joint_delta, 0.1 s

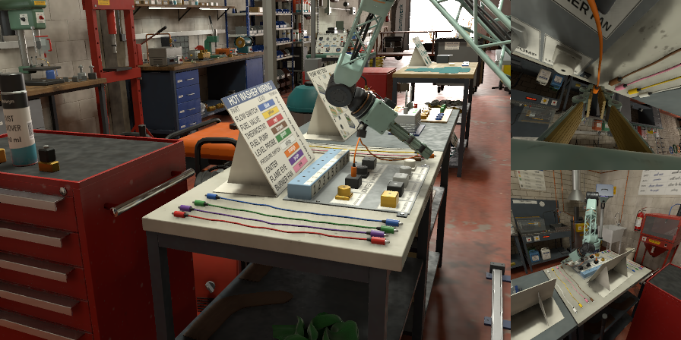R joints 42 47 99 -53 69 -34, 398 -661 906, -70 -37 -61, 47 -88 0, 14. Torso joints 45. Base. Camera 231 980 1315, 40 -87 -28, -91 -41 -3

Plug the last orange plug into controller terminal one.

R492468500526514477494 B500500500
